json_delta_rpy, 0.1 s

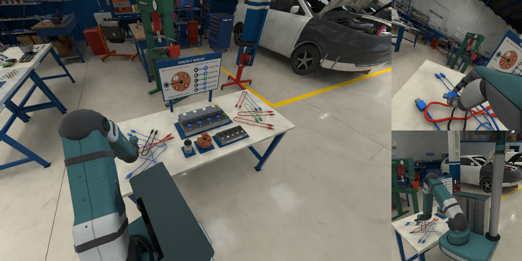R -77 -575 897, 9 -42 -90, -51 -80 32, 4, tips 16 33 125, 16 61 126, 6 45 62. Base. Head -124 47. Camera -105 106 1625, -38 -57 -73, -83 56 0

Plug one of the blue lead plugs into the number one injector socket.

{"arm": {"position": {"x": -0.2, "y": -0.1, "z": 0.5}, "grip": 0.00}, "base": {"forward": 2.7, "left": -0.1, "turn_left": -3.0}}
